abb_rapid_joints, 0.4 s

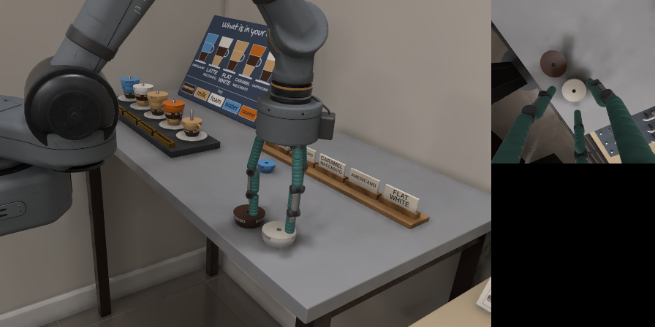R joints 56 -44 24 119 -11 43 53, 456 -198 55, 0 0 -100, 97 22 0, 74. Torso joints 739. Base. Camera -19 -727 444, 55 74 -39, 81 -58 5
MoveAbsJ [56.2,-43.8,23.9,119.1,-10.8,43.1,53.0], vmax, fine, tool0;
g_MoveTo 73.7;
Set_torso [739.3];
Set_base [0.0,0.0,0.0];

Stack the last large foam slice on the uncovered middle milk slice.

MoveAbsJ [56.5,-44.3,29.6,121.5,-8.6,32.9,56.5], vmax, fine, tool0;
g_MoveTo 33.7;
Set_base [0.0,0.1,0.0];
